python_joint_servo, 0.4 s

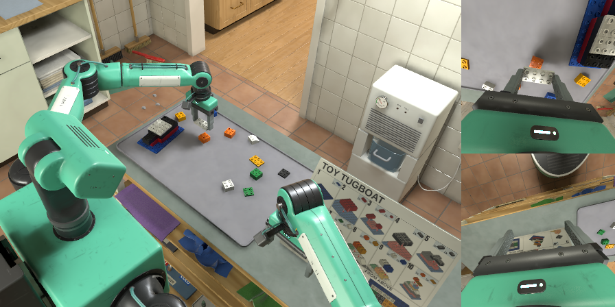R joints 101 65 -79 131 -72 103 -111, 405 -277 255, 0 0 -100, 0 100 0, 110. L joints 92 47 -99 80 93 -82 38, 682 352 88, 0 -1 -100, -11 99 -1, 63. Torso joints 600. Base. Camera -74 -566 1158, 49 50 -72, 72 -69 1
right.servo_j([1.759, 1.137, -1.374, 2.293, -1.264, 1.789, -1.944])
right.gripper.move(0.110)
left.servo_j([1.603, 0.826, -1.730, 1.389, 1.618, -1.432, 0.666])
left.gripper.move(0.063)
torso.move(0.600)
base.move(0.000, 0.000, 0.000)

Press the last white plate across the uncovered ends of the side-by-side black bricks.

right.servo_j([1.739, 1.136, -1.359, 2.294, -1.272, 1.793, -1.942])
left.servo_j([1.602, 1.000, -1.733, 1.456, 1.605, -1.438, 0.617])
left.gripper.move(0.050)
torso.move(0.602)
